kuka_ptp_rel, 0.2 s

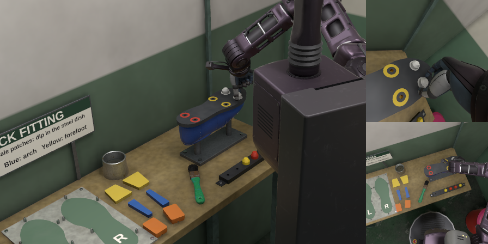R joints 114 16 -134 102 71 -67 125, 541 -87 161, 0 0 -100, 82 -57 0, 19, tips 12 17 104, 13 61 106, 6 36 62, -9 34 55, -18 32 49. Torso joints 701. Base. Camera -838 569 959, 82 -28 -50, -35 -93 -5

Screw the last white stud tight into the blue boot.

PTP_REL {A1 -3.91, A2 10.25, A3 6.21, A4 4.36, A5 -11.14, A6 6.25, A7 -19.72}
GRIP(19.1)
